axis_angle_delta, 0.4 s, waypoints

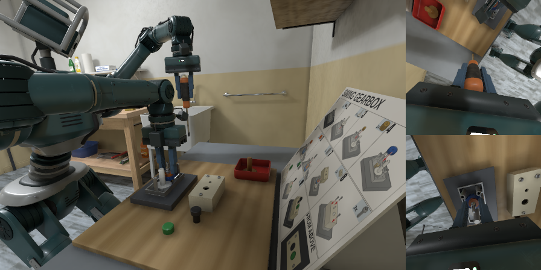R 428 -83 923, 0 0 -100, 99 -17 0, 24. L 442 101 1109, 0 -2 -100, -99 -13 0, 29. Base. Camera 641 -580 1159, -20 94 -26, 98 20 -6

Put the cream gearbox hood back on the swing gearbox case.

right position: 0.0 0.0 0.1; gripper: 7.6
left position: 0.0 0.0 0.0; gripper: 0.1
base: 0.0 0.0 0.0
